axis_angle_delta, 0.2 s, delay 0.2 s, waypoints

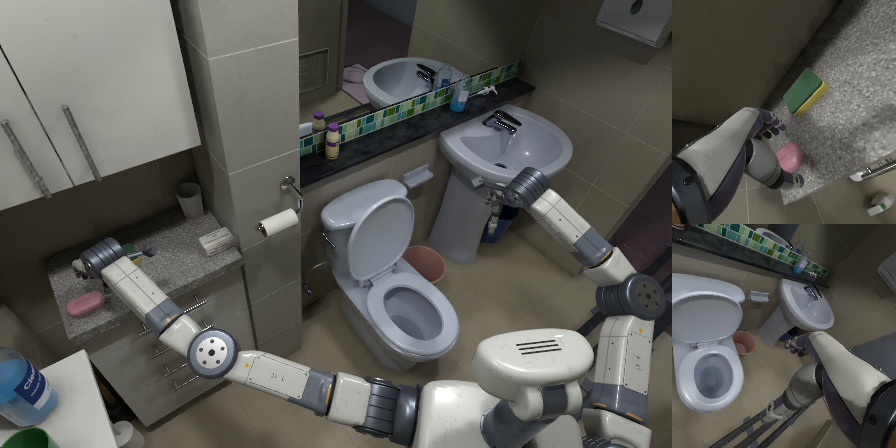R 625 4 196, 0 0 -100, 100 0 0, 96, tips 15 -12 123, 21 106 124, 4 106 125, -13 107 122, -28 104 102. L 217 957 67, -22 18 -96, -64 -76 0, 76, tips 15 -1 125, 21 -92 126, 4 -92 125, -12 -93 122, -27 -91 109. Camera -265 275 988, 68 12 -72, 23 -97 5

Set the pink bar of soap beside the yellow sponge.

right position: 0.0 0.0 0.0
left position: -2.6 2.4 0.0; rotation: 0.71 0.70 -0.11 9.5; gripper: 7.6; thumb: 0.0 0.0 0.0; index: 0.0 0.0 0.0; middle: 0.0 -0.1 0.0; ring: 0.0 0.0 0.0; little: -0.1 -0.3 -0.1
